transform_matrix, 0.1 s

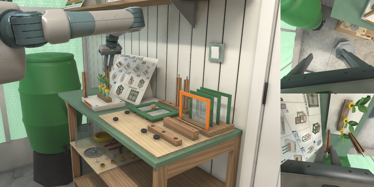R 730 -38 190, 20 37 -91, -88 47 0, 21. L 397 420 338, 0 0 -100, 0 -100 0, 128. Base. Camera -484 -1012 456, 83 50 -26, 52 -86 0
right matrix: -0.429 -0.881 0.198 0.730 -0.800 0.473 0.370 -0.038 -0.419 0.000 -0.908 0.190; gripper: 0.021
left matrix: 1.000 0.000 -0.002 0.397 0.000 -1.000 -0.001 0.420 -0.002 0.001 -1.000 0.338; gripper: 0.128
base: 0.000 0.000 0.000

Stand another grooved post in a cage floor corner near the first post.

right matrix: -0.429 -0.881 0.198 0.729 -0.800 0.473 0.370 -0.039 -0.419 0.001 -0.908 0.183; gripper: 0.000
left matrix: 1.000 0.000 -0.001 0.397 0.000 -1.000 0.000 0.420 -0.001 0.000 -1.000 0.338
